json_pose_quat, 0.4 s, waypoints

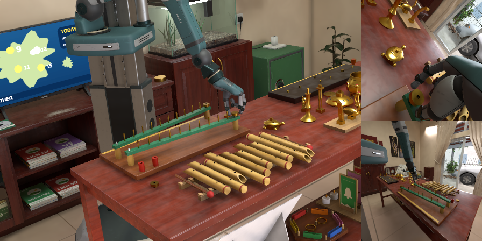R 135 595 873, 0 0 -100, 15 99 0, 10, tips 0 29 124, 30 65 125, 7 44 70. Base. Camera 1891 1069 1551, -87 -34 -36, -33 94 -10
{"arm": {"position": [0.135, 0.595, 0.873], "rotation": [0.001, -0.077, -0.997, 0.001], "gripper": 0.010, "thumb": [0.000, 0.029, 0.124], "index": [0.030, 0.065, 0.125], "middle": [0.007, 0.044, 0.070]}, "base": [0.000, 0.000, 0.000]}

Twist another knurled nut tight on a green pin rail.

{"arm": {"rotation": [0.002, -0.077, -0.997, 0.001], "gripper": 0.000, "thumb": [0.010, 0.041, 0.124], "index": [0.025, 0.050, 0.122]}}
